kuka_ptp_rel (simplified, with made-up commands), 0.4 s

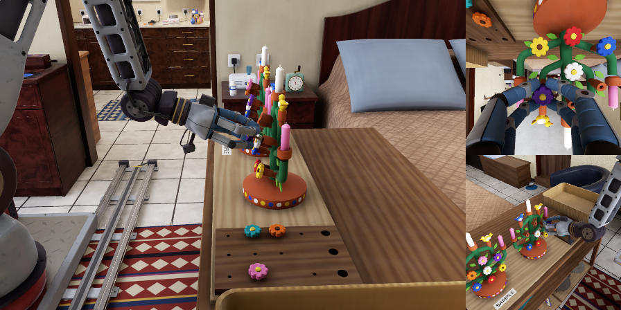R joints -60 29 134 67 -62 -108, 718 338 199, 93 0 -36, -1 100 -2, 7, tips 19 -12 145, 18 11 145, -18 11 145, -18 -13 145. Torso joints 386. Base. Camera 652 -433 512, 3 90 -42, 100 -4 -1

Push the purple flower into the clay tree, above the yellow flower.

PTP_REL {A1 1.09, A2 0.64, A3 -0.72, A4 -1.07, A5 0.34, A6 0.06}
GRIP(0.0)
